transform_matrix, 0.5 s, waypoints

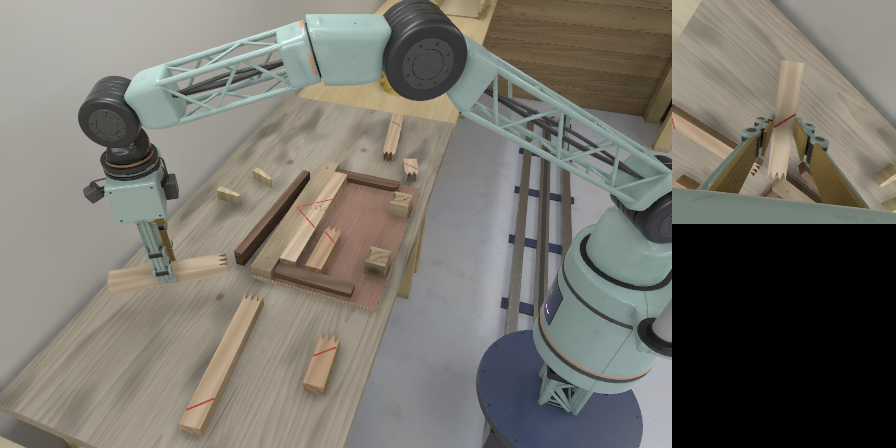R 953 453 109, 1 0 -100, 55 -83 0, 38. Base. Camera 412 946 786, 25 -71 -66, -94 -34 0
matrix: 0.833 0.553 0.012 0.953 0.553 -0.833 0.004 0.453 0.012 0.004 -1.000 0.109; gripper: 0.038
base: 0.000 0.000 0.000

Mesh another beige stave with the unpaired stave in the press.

matrix: 1.000 -0.009 -0.001 0.882 -0.009 -1.000 -0.005 0.339 -0.001 0.005 -1.000 0.118; gripper: 0.001
